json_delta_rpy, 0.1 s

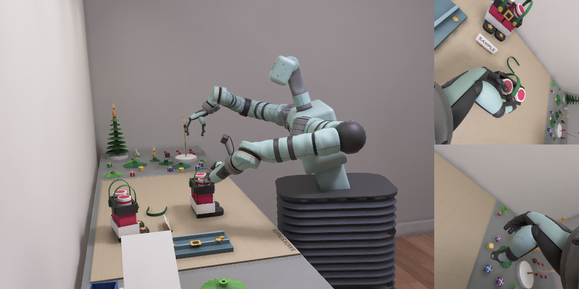R 567 -177 194, 8 3 -100, 100 0 8, 53, tips 12 7 104, 18 72 105, 3 73 105. L 452 358 163, 38 -92 -10, -58 -32 75, 2, tips 15 -28 90, 15 -50 92, 6 -36 62. Base. Camera 312 1755 539, 8 -98 -20, -100 -7 -3

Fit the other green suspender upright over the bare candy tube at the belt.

{"left": {"position": {"x": -5.3, "y": 12.0, "z": 0.9}}}
